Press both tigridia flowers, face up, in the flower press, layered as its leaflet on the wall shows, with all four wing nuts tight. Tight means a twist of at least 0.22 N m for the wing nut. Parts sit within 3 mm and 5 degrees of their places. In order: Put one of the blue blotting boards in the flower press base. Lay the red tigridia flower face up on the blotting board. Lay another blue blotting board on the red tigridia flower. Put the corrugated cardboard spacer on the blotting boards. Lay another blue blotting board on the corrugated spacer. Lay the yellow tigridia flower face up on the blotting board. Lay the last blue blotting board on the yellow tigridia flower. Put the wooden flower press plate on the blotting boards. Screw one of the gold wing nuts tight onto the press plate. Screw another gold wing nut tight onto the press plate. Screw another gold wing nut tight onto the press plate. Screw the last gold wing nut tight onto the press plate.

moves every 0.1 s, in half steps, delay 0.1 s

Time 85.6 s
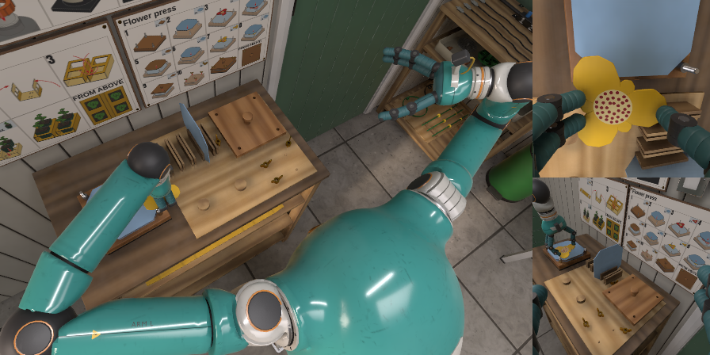C564 R575623367408533520516485598126t500425646i512574647m488574647e665664381 L444689331486597519446477581061t500539645i512461646m488461646e432635249

L405514495473498481500
L422532496476500484500
L451538496484500490500
L479536498493498496500
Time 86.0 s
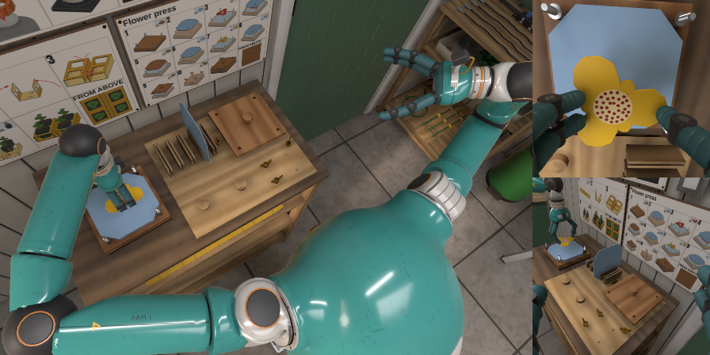C564 R575623367408533520516485598126t500425646i512574647m488574647e665664381 L425693330500600501444499583061t500539645i512461646m488461646e431638255

L496522499
hold
hold
hold
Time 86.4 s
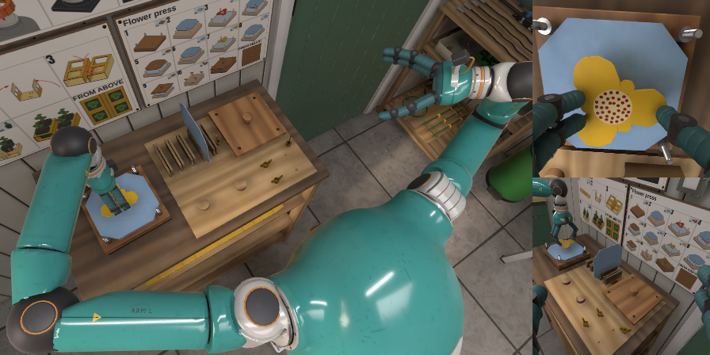C564 R575623367408533520516485598126t500425646i512574647m488574647e665664381 L423697329501600499443501582061t500539645i512461646m488461646e430639256

L502520501
L504540501502502499500e499502498
L504540499
L502528499
